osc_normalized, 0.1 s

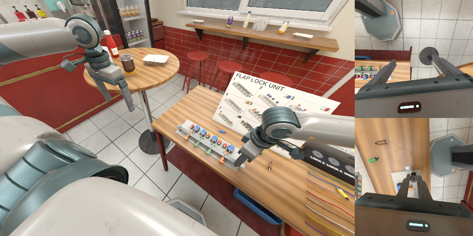R 434 -103 66, 0 0 -100, -90 43 0, 26. L 348 449 230, 0 0 -100, 0 100 0, 128. Base. Camera 123 39 572, 59 32 -74, 48 -88 0

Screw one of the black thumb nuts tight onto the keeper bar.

[0.002, 0.002, -0.014, 0.000, 0.000, 0.000, 0.98, 0.000, 0.000, 0.000, 0.000, 0.000, 0.000, -1.00, 0.000, 0.000, 0.000]
